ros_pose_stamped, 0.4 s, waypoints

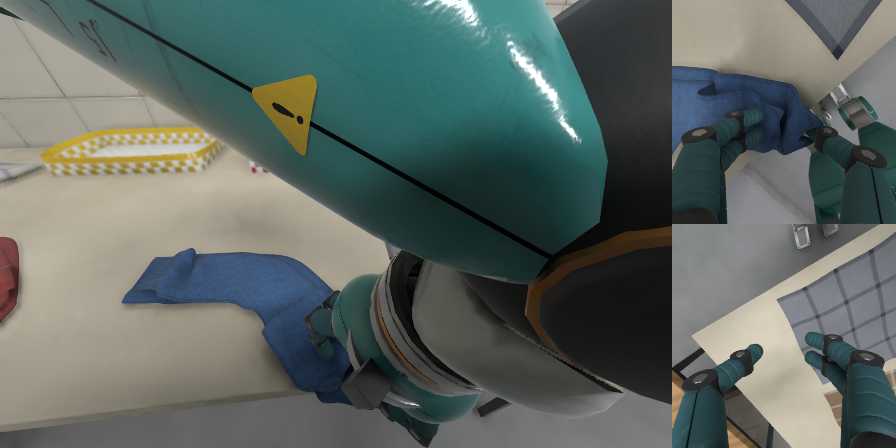R 367 -355 927, 0 -1 -100, 33 94 -1, 45, tips 0 -31 146, 12 30 147, -12 30 147. L 273 -20 798, 17 17 -97, -69 -68 -24, 43, tips 0 31 145, 12 -30 146, -12 -30 146. Base. Head 0 40. Camera 193 0 1050, 77 0 -64, 0 -100 0
right_pose: {position: {x: 0.3675, y: -0.3547, z: 0.9274}, orientation: {x: -0.168, y: -0.986, z: 0.003, w: 0.001}}
right_gripper: {position: 0.0448}
right_thumb: {thumb_x: 0.0000, thumb_y: -0.0315, thumb_z: 0.1456}
right_index: {index_x: 0.0115, index_y: 0.0304, index_z: 0.1470}
right_middle: {middle_x: -0.0115, middle_y: 0.0304, middle_z: 0.1467}
left_pose: {position: {x: 0.2729, y: -0.0201, z: 0.7985}, orientation: {x: -0.916, y: 0.384, z: -0.047, w: 0.111}}
left_gripper: {position: 0.0435}
left_thumb: {thumb_x: 0.0000, thumb_y: 0.0306, thumb_z: 0.1447}
left_index: {index_x: 0.0115, index_y: -0.0300, index_z: 0.1459}
left_middle: {middle_x: -0.0115, middle_y: -0.0300, middle_z: 0.1460}
base: {forward: 0.0000, left: 0.0000, turn_left: 0.000}
head: {pan: -0.002, tilt: 0.697}

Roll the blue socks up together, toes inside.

right_pose: {position: {x: 0.3675, y: -0.3547, z: 0.9273}, orientation: {x: -0.168, y: -0.986, z: 0.003, w: 0.001}}
right_gripper: {position: 0.0450}
right_thumb: {thumb_x: 0.0000, thumb_y: -0.0316, thumb_z: 0.1455}
right_index: {index_x: 0.0115, index_y: 0.0305, index_z: 0.1470}
right_middle: {middle_x: -0.0115, middle_y: 0.0305, middle_z: 0.1466}
left_pose: {position: {x: 0.2726, y: -0.0213, z: 0.8004}, orientation: {x: -0.917, y: 0.384, z: -0.041, w: 0.095}}
left_gripper: {position: 0.0271}
left_thumb: {thumb_x: 0.0000, thumb_y: 0.0250, thumb_z: 0.1449}
left_index: {index_x: 0.0115, index_y: -0.0258, index_z: 0.1463}
left_middle: {middle_x: -0.0115, middle_y: -0.0248, middle_z: 0.1464}
base: {forward: 0.0001, left: 0.0001, turn_left: 0.000}
head: {pan: -0.003, tilt: 0.697}
